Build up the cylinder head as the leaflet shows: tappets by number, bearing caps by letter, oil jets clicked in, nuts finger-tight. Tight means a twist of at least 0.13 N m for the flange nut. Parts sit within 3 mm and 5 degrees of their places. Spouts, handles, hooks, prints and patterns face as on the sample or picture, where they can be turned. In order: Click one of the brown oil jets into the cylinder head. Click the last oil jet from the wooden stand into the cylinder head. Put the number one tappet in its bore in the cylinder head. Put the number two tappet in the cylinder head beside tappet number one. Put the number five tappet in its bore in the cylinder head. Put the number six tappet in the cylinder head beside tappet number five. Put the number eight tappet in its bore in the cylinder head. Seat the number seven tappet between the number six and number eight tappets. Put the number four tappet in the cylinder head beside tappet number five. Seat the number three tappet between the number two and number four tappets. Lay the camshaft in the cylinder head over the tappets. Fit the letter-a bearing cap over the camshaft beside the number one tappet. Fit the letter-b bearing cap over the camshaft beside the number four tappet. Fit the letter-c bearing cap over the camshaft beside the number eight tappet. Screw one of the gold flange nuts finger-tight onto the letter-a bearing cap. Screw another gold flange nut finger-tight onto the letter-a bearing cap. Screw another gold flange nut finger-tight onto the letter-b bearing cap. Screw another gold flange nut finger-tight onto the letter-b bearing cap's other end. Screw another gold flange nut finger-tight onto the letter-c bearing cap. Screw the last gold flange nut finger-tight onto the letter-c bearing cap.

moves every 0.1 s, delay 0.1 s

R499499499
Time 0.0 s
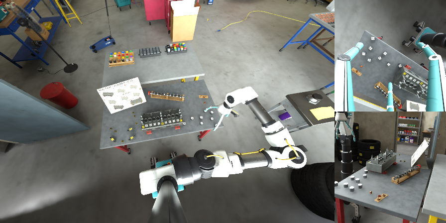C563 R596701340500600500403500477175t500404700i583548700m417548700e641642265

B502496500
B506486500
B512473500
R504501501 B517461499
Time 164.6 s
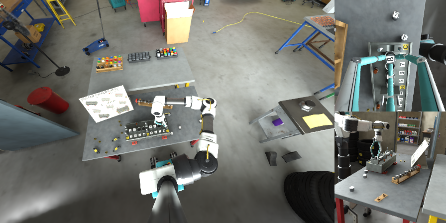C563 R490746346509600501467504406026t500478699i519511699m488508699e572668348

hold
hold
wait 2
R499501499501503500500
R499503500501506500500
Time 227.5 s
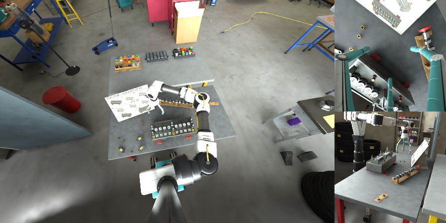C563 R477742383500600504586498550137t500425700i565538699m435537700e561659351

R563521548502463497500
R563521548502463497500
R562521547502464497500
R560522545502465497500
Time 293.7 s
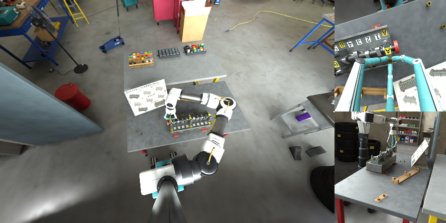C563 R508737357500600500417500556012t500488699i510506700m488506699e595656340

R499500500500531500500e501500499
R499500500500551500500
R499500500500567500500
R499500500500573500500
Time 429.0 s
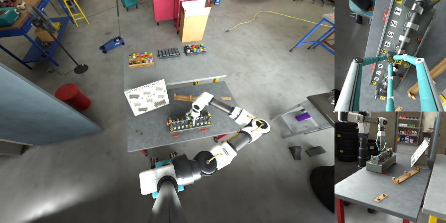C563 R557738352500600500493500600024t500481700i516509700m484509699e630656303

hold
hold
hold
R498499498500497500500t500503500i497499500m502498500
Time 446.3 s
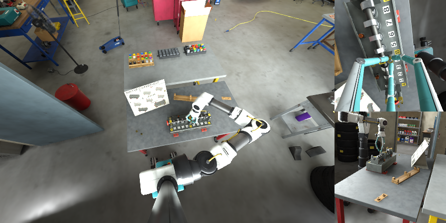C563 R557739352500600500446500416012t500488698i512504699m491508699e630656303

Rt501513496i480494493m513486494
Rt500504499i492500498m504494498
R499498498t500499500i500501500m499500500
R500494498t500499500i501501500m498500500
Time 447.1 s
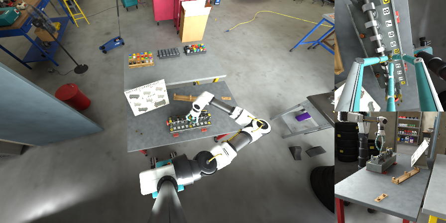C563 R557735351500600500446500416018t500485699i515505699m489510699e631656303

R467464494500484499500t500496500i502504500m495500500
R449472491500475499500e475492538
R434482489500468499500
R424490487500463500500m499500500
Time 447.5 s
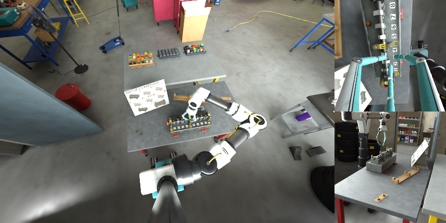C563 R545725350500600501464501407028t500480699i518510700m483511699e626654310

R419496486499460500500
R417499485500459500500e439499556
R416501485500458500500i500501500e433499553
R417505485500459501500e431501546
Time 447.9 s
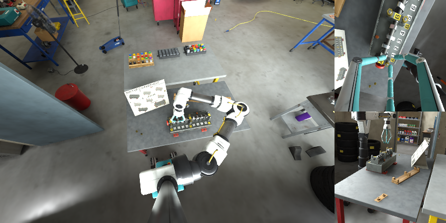C563 R519724346501600500509500400028t500480699i518510700m482511699e608653330

R419511485500459501500e429506540
R422521485500461501500e430512533
R425530486500462500500e429516528
R427537487500464500500
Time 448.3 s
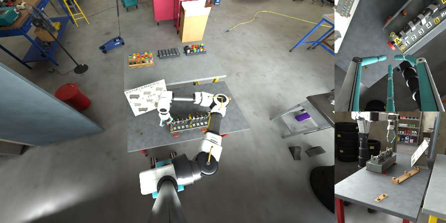C563 R493728341501600500552500415028t500480699i518511700m482511699e584654345

R430543487500465501500
R431545487500466501500
R432547487500466501500
R432547488501466501500
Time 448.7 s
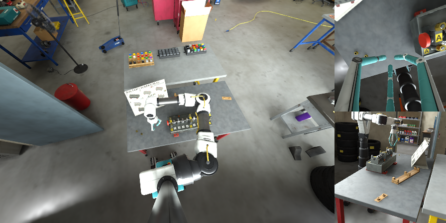C563 R471741337501600500582499442028t500480699i518511700m482511699e560660351

R433548488501466501500
R435548488501467501500
R440546489500469501500
R450541490500475501500
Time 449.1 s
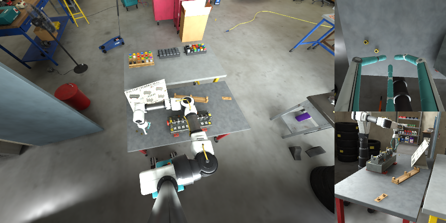C563 R449757334501600500597499478028t500480699i518511700m482511699e537669351

R462536493500481501500
R476526495501488501500
R487517497501493501500
R495509498
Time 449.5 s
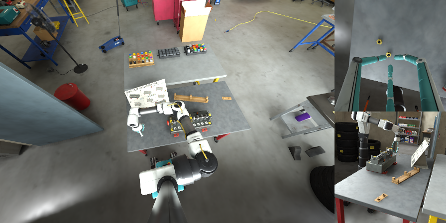C563 R438769332501600500600499499028t500480699i518511700m482511699e523676346

hold
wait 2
R499499499
hold
hold
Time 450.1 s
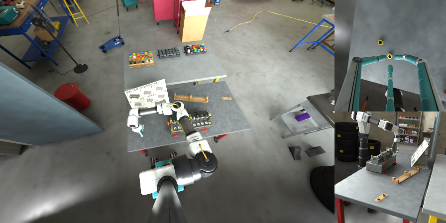C563 R437771332500600500600500500028t500480699i518511700m482511699e522677346

R499505499
R499511499500499500500
R499520498
R499525498
R500523498500499500500
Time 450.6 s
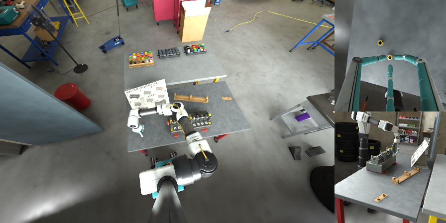C563 R436774332500600500600500501028t500480699i518511700m482511699e521679345

R500517499
hold
hold
R499501499
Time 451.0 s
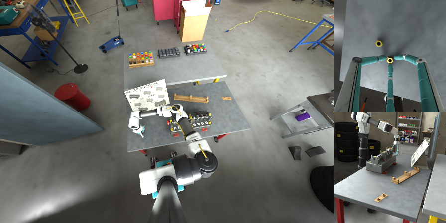C563 R437780332500600500600500502028t500480699i518511700m482511699e521683344

R499500499
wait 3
Ri501499500
R500500499
hold
hold
Rt500504500i496498500m504498500
hold
Rt500504500
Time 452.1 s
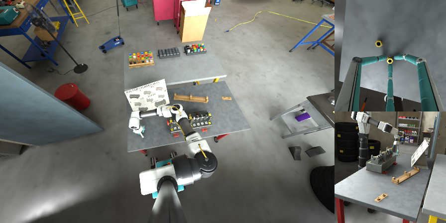C563 R436781332500600500600500502027t500480699i518510699m483510699e521683344

Rt500504500i496498500m503498500
Rt500504500m503498500
Rt500504500i496498500m503498500
R500495499t500504500i496498500m503498500
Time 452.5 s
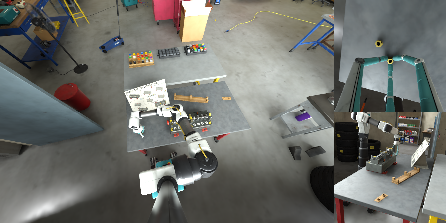C563 R437781332500600500600500502016t500486699i513507699m487508699e521683344

R503489500500499500500t500501499i498499499m502499499
R510479502500498500500t500506498i492495497m509495497
R519470504500496500500t500511496i486491494m515491494
R533462507500493500500t500513495i483490493m517490493
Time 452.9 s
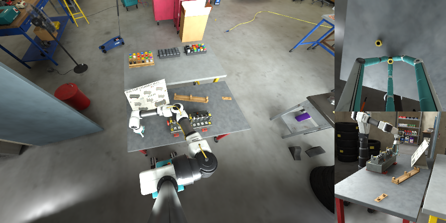C563 R438778332500600500600500503014t500487699i512507699m488507699e523681345

R545457510500490500500
R555454513500487500500
R561454515500485500500
R564454515500485499500t500511496
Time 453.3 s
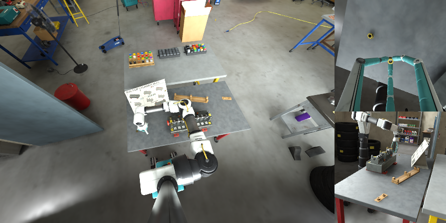C563 R451765335500600500599500513012t500489698i511506699m489507699e537673350

R566455515500485499500
R566455515500485499500
R566455516499485499500
R566456516499485499500
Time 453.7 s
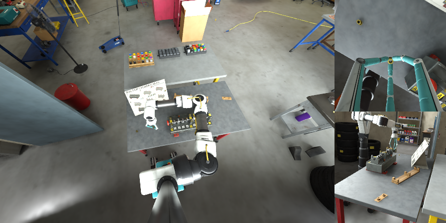C563 R472750341499600501595501530012t500489698i511506699m489507699e559662351

R567458516500484499500
R569463516500484499500
R571469516500483499500e572483469
R573478517500483499500e569487464
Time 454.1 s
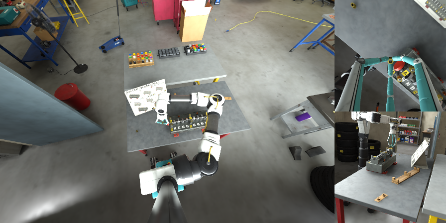C563 R494736347499600501589500547012t500489698i511506699m489507699e583655346

R575485518500483499500
R577491518500482499500
R578494518500482499500
R578496518500482499500
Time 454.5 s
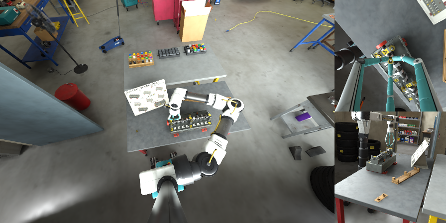C563 R519731353499600501578500563012t500489698i511506699m489507699e605651333

R578497519500482499500
R578497519500482499500
R578497519500482499500
R578497519500482499500
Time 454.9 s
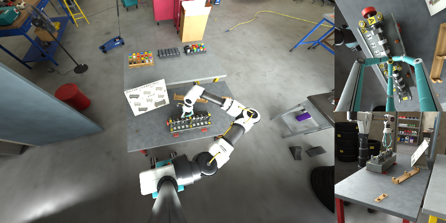C563 R544730360499600500563500577012t500489698i511506699m489507699e622653316

R578498519500481499500
R579498518500481499500
R578498518500481499500
R575500517501483499500
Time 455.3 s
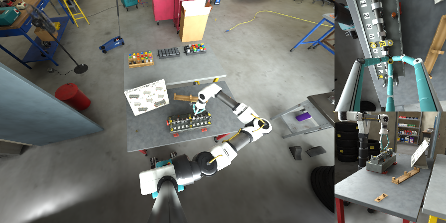C563 R570729367499600500546501589012t500489698i511506699m489507699e631654302

R568502516501484499500
R556504513501487499500
R543506510500489499500
R527507506t500510497i483491493m516489493
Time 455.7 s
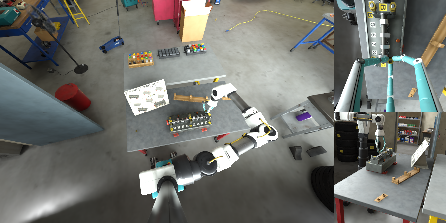C563 R593730373500600500529500596012t500489698i511506699m489507699e635654294

R514507503
R505504500501499500500
hold
hold
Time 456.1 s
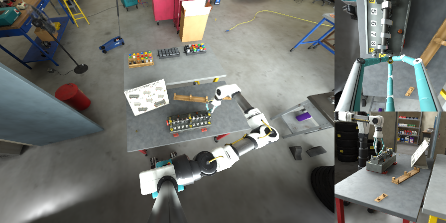C563 R601733374500600500523500597012t500488699i511506699m489506699e635654292

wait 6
R498498499
hold
hold
R499499498500493500500
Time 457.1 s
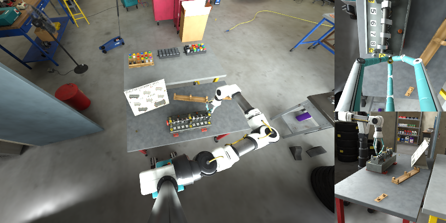C563 R601733374500600500523500597012t500488699i511506699m489506699e635654292

R499501498500487500500
R499504498500481500500
R499507498500480500500
R499508499500485500500i484490493m517491493
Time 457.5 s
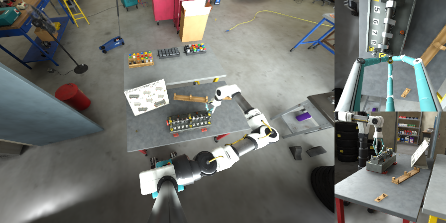C563 R601734374500600500512500599012t500488699i511506699m489506699e635654292

R499509499
R499507499
R499505499
R499502499500504499500
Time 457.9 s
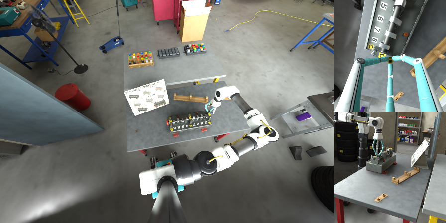C563 R600737374499600500499500600012t500488699i511506699m489507699e635655292

R499500499500511499500
R499499499500531500500
R499499499500551500500
R499499499500566500500
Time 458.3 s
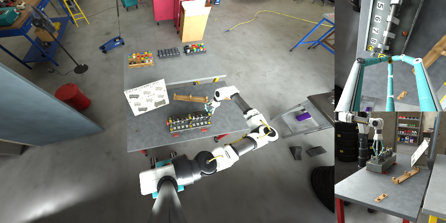C563 R601738374500600500511500599012t500488699i511505699m489507699e635655293

R499499499500573500500i483493493m515490493
R499499499500575500500
R499499499500576500500
R499499499500576500500
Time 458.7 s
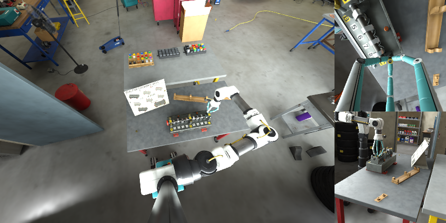C563 R601738374500600500578500563012t500488699i511505699m489507699e635655293

R499499499500576500500
R499499499500576500500
R499499499500576500500
R499499499500576500500
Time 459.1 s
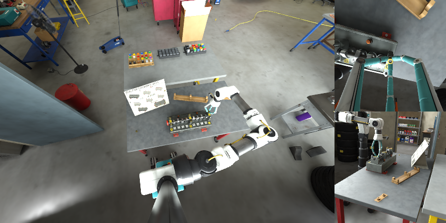C563 R601738375500600500598500482012t500488699i511506699m489507699e635656293

R499499499500576499500
R499499499500575499500
R499499499500575500500
R499499499500576500500
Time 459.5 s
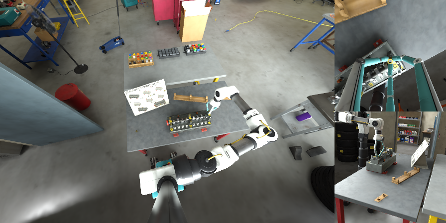C563 R601738375500600500550500414012t500488699i511506699m489507699e635656293

R499499498500576500500m515489493
R499499499500576500500
R499498499500576500500
R499498499500576500500
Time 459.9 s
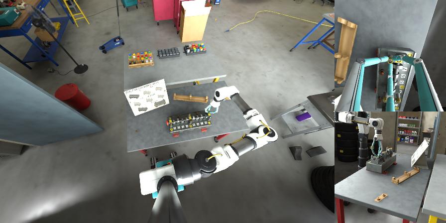C563 R601738374500600500467500405012t500488699i511506699m489506699e635656293

R499498499500576500500
R498498499500576500500
R498498499500576500500
R499498499500576500500
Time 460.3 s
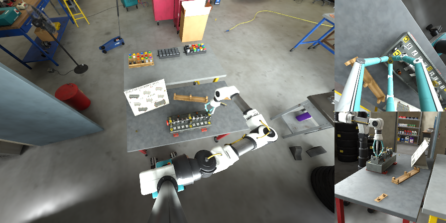C563 R601738374500600500407500463012t500488699i511506699m489506699e635656293

R499498499500575500500
R499498499500575500500
R499498499500572500500
R499498499500552500500
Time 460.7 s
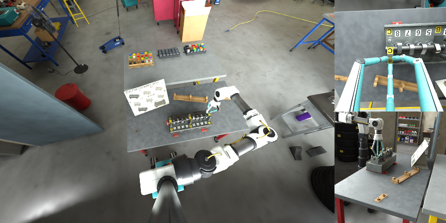C563 R601738374500600500411500546012t500488699i511506699m489506699e635657292

R499498499500529500500
hold
hold
hold
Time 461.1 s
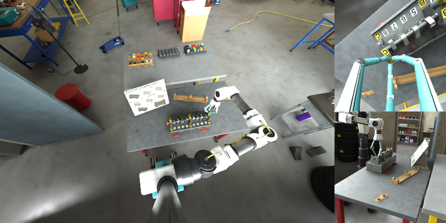C563 R601738374500600500441500581012t500488699i511506699m489506699e635657292

hold
R499498499500499500500t500506498i491496497m507494497
R499498499500498500500t500499500i500500501m501500500
R499498499500494500500i501500500m499501500
R499498499500488500500t500499500i501501500m499501500
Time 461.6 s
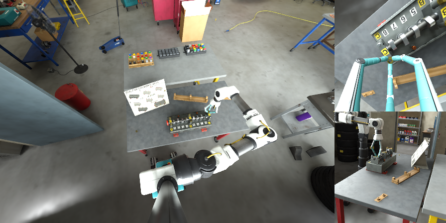C563 R601738374500600500441500581013t500487699i512506699m489506699e635657293

R499499498500469499500t500499500i501501499m498501500
R499499498500450499500t500498500i502502500m498501500
R499498498500435500500t500498500
R499498499500428500500i501501500
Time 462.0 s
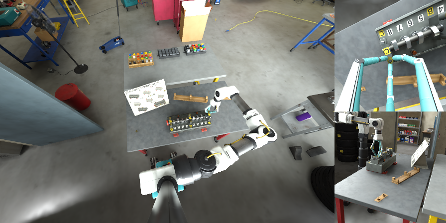C563 R601738374500600500420500560018t500485699i514507699m487508699e635657293

R499498499500426500500
R499498499500425500500t500499500i501501500m499501500
R499498498500425500500m498501500
R499498499500425500500t500499500
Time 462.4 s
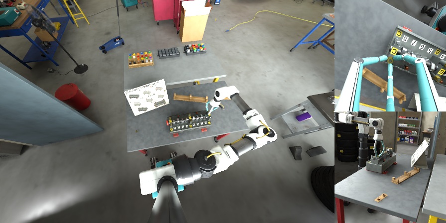C563 R601738374500600500402500482021t500483699i515508699m486508699e635657293

R499498498500425500500t500499500
R499498499500425500500
R499498498500425500500
R499498499500425500500
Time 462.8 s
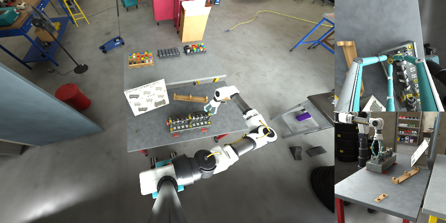C563 R601738374500600500449500414024t500482699i515509699m484509699e635657293

R499498499500425500500
R499498499500425500500
R499498498500425500500
R499498498500426500500
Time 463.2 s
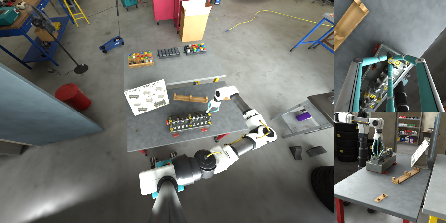C563 R601737375500600500531499405024t500482699i515509699m484509699e635657293

R499498499500426500500
R499498499500425500500
R499498499500425501500
R499498499500425501500e501497500
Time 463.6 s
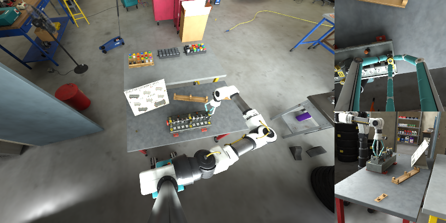C563 R601737375501600500592499460024t500482699i515509699m484509699e635658293

R499498499500425500500
R499498499500425500500
R499498498500425500500
R499498498500429500500
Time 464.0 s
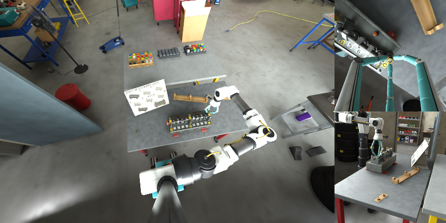C563 R600738375500600500590500543024t500482699i515509699m484509699e635657293

R500498498500449500500
R499498499500472500500
hold
hold
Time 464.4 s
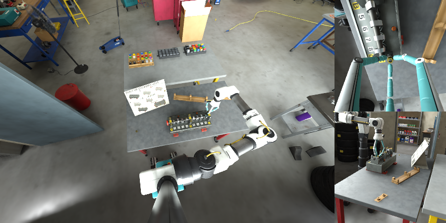C563 R601738375500600500547500589024t500482699i515509699m484509699e635657293

hold
hold
R499498498500492500500t500504500i496498500m504498500
R499498499500485500500
R499499499500486500500t500504500
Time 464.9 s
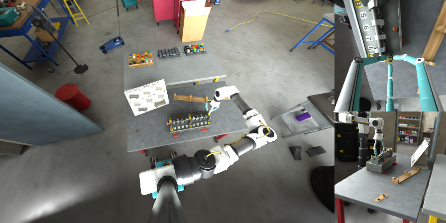C563 R601738375500600500543500590022t500482699i515508699m485509699e635658293

R499499499t500504500i496498500m503498500
R499499499500499500500t500505500i496498500m504498500
R499498499501504500500t500501500i500499500m501500500
R499499499501511500500t500506498i493496497m507496497
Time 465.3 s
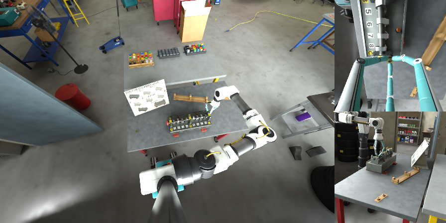C563 R601738375500600500532500595014t500486700i511507700m488507700e635658293

R499499499500519500500t500511495i486492494m514492494
R499499499500537500500t500516494i481490492m519489492
R499499499500555500500t500515494
R499498499500568500500t500514495m517489492
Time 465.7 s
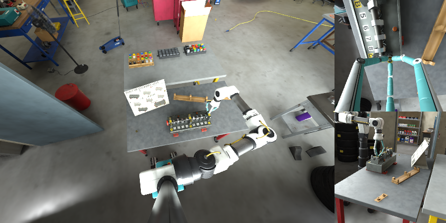C563 R600738375500600500550500587012t500488699i510506699m489507699e635658293

R499498499500573500500
R499498499500575500500i482490492
R499499499500575500500
R499499499500575500500
